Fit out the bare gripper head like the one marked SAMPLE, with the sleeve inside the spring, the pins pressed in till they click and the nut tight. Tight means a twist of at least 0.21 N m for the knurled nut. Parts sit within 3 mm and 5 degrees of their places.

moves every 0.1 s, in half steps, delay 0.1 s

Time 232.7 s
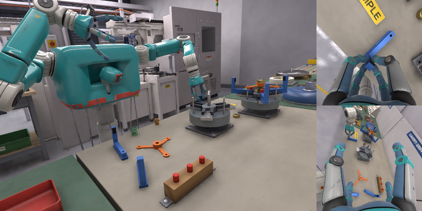C515 R462487421585547523518515403126t500427623i572500623m500572623r428500623e388518374 L556566502522597495571480433018t500517624i515500623m500485624r485500624e545488572

Lt500498499i498500499m500504498r503500498
Lt500492497i490500495m500512494r512500494
Lt500485492i480500487m500523486r523500486
Lt500479487i471500478m500531477r531500477
Lt500479487i470500477m500531476r531500477
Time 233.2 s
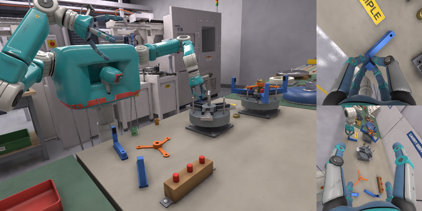C515 R462487420585547523518515403126t500427623i572500623m500572623r428500623e388518374 L556566502522597495571481433014t500515623i512500623m500488624r487500623e545488572

L497488501i471500478
L496478500m500530477
L486464492499502502500
L475450482
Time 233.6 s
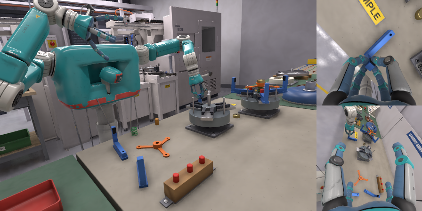C515 R462487421585547523518515403126t500427623i572500623m500572623r428500623e388518374 L555564502522598495571481432012t500514622i511500622m500489623r488500623e545487572

L457442469501504503500e506480478
L440442459501506503500
L431442453500506504500
L431444453502506505500
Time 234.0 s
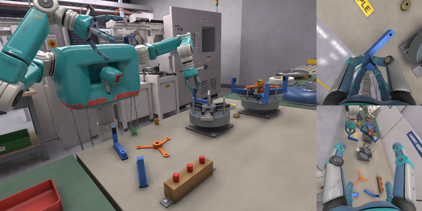C515 R462487420585547523518515403126t500427623i572500623m500572623r428500623e388518374 L545552494519598495569483430012t500514622i511500622m500489623r488500623e546484568

L431444453502506505500
L430444451500506504500
L428450450500506504500
L428458452502506505500
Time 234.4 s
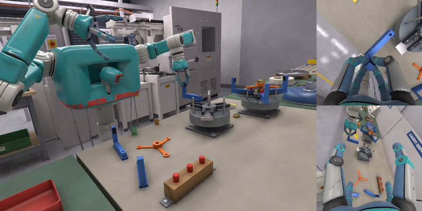C515 R462487420585547523518515403126t500427623i572500623m500572623r428500623e388518374 L531542485516599495567486427012t500514622i511500622m500489623r488500623e549482554

L440480459500504504500e503490431
L451500467501504503500
L471508482
L487510494499502502500
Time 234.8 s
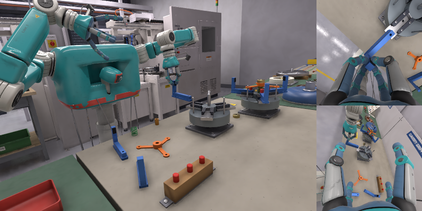C515 R462487420585547523518515403126t500427623i572500623m500572623r428500623e388518374 L517538475513599496564489424012t500514622i511500622m500489623r488500623e550480538

L496506500
hold
Li472500479
hold
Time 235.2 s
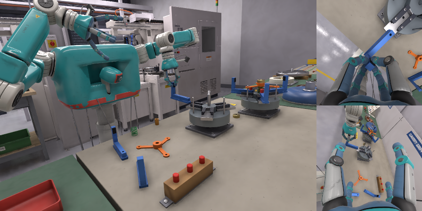C515 R462487420585547523518515403126t500427623i572500623m500572623r428500623e388518374 L516540474512599496564489424012t500514622i511500622m500489623r488500623e550481537

L499498502498500499500
L499504502495500496500
L500512500494498493500
L503518499493498492500
L503520497493500492500
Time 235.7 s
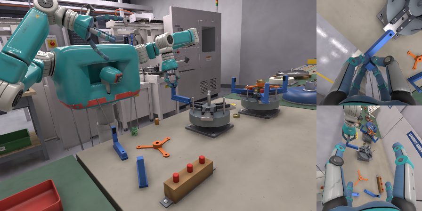C515 R462487420585547523518515403126t500427623i572500623m500572623r428500623e388518374 L517541474514599493564486424012t500514622i511500622m500489623r488500623e550482537

L507512494494500493500
L509502491
L509498489
L511496485
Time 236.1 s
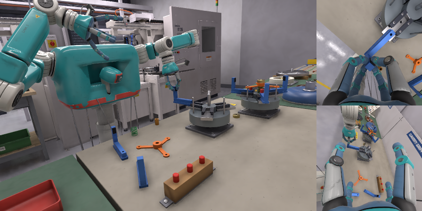C515 R462487420585547523518515403126t500427623i572500623m500572623r428500623e388518374 L519545473519598490563480425012t500514622i511500622m500489623r488500623e551484536

L515496481
L521496474
L524498471
L524498471
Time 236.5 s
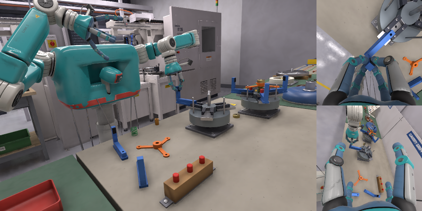C515 R462487421585547523518515403126t500427623i572500623m500572623r428500623e388518374 L521544469518598490563480425012t500514622i511500622m500489623r488500623e551485534

L522498477
L517498481
L513498486
L509498491
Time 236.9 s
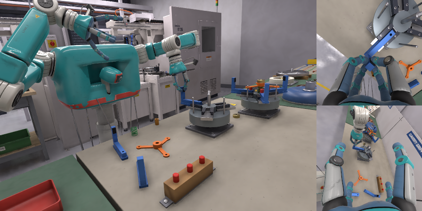C515 R462487420585547523518515403126t500427623i572500623m500572623r428500623e388518374 L527544463518598490563480425012t500514622i511500622m500489623r488500623e551486532

L502498495t500480487i473499480m501530478r530499477
L502498496
hold
hold
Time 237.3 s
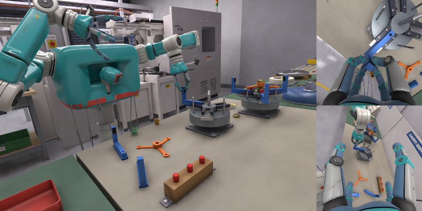C515 R462487421585547523518515403126t500427623i572500623m500572623r428500623e388518374 L528544462518598490563481425012t500514622i511500622m500488623r488500623e551486531

Lt500485491i478499486m501524484r524499484
L503496497t500495497i492500496m500509496r509500496
Lt500501500i501500500m500499500r499500500
L502492496t500502500i502500500m500498500r498500500
L501484498t500503500i503500500m500498500r497500500
L498474499t500504500i503500499m500497499r497500499
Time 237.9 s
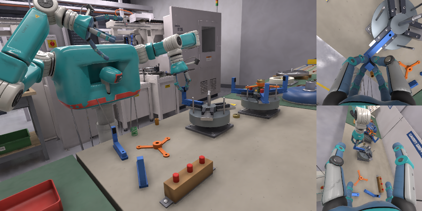C515 R462487421585547523518515403126t500427623i572500623m500572623r428500623e388518374 L528544461518598490563480425017t500516622i513500623m500485624r486500624e551486531

L489456499499502502500t500509501i511500500m500490499r489500500e494472499
L477446498499506502500t500507501m500489499r490500500
L452460498499514502500m500492499
L431484497500522504500t500502500m500497500
